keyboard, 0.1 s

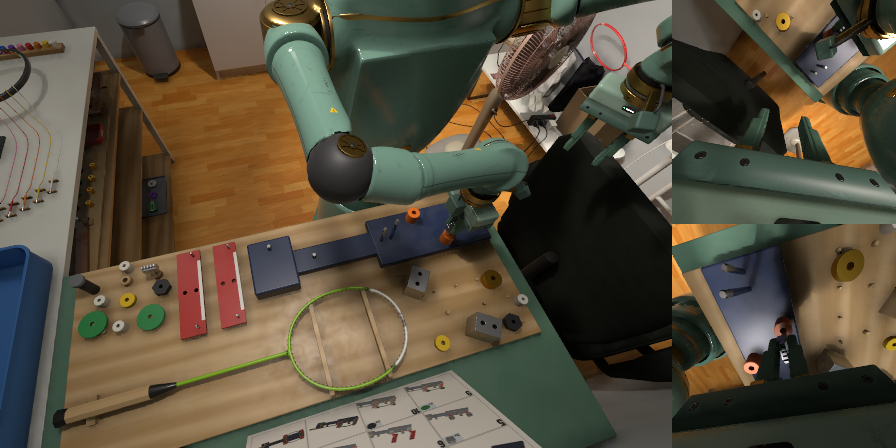R 284 628 354, 0 100 -1, 26 -1 -96, 13. L 463 431 403, 1 100 0, -72 1 69, 42. Base. Camera 733, 3 87 49, 100 -3 0

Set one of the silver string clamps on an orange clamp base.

R> x13
